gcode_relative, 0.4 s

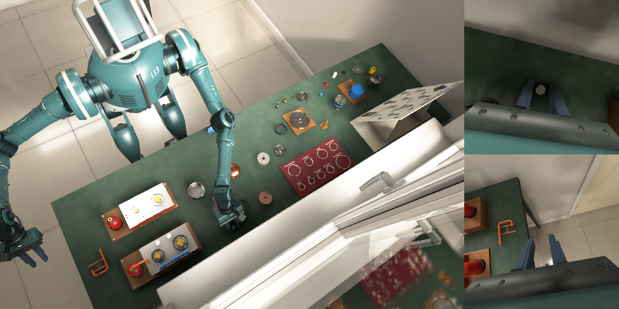R 470 -579 133, 58 -1 -82, -2 -100 -1, 29. L 706 80 17, 53 0 -84, 0 -100 0, 30. Base. Camera 826 -143 1299, -29 28 -92, 52 85 9

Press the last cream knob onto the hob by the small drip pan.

T2 G91 G1 X0.0 Y0.0 Z0.0 A0.0 B0.0 C0.0 S0.3
